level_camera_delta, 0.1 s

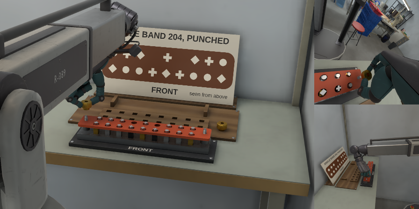R -159 529 1165, 0 100 1, -79 0 -61, 4, tips 18 29 105, 18 64 105, 7 33 70, -7 29 64, -17 31 57. Base. Camera 604, 1 41 91, 100 -3 0

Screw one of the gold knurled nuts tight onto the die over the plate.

R500510496499491500496t500505497i501493496m500500501r500500498l501500501
